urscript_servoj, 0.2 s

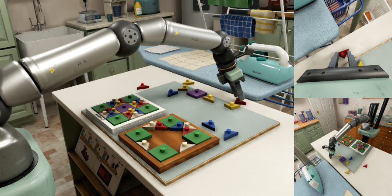R joints -4 72 -15 36 6 53 23, 843 -38 34, 34 -15 -93, -41 -91 0, 28. Torso joints 540. Base. Camera 35 -686 473, 49 78 -40, 83 -56 -7
servoj([-0.0756, 1.2607, -0.2688, 0.6284, 0.1104, 0.9166, 0.4091])
rq_move(190)
set_torso([0.540])
set_base([0.000, 0.000, 0.0000])

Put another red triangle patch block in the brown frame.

servoj([-0.0758, 1.2669, -0.2683, 0.6305, 0.1102, 0.9077, 0.4101])
